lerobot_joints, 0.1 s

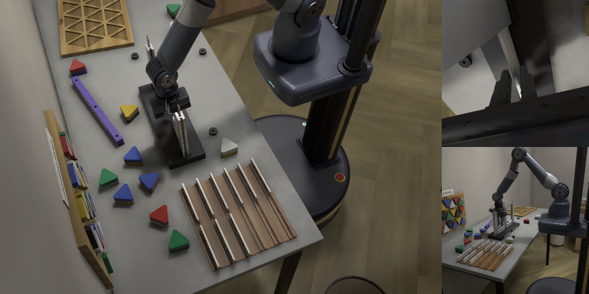R joints -8 54 90 1 40 98, 492 66 87, -7 0 -100, 100 -1 -7, 16. Torso joints 587. Base. Camera 676 913 1167, -21 -53 -82, -93 38 -1
{"j1.pos": -8.3, "j2.pos": 54.3, "j3.pos": 89.7, "j4.pos": 0.9, "j5.pos": 40.0, "j6.pos": 98.2, "grip.pos": 14, "t1.pos": 587.4, "forward.pos": 0.0, "left.pos": 0.0, "turn_left.pos": 0.0}

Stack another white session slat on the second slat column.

{"j1.pos": -8.3, "j2.pos": 51.5, "j3.pos": 90.0, "j4.pos": 0.9, "j5.pos": 42.5, "j6.pos": 98.3, "grip.pos": 14, "t1.pos": 587.5, "forward.pos": 0.0, "left.pos": 0.0, "turn_left.pos": 0.0}
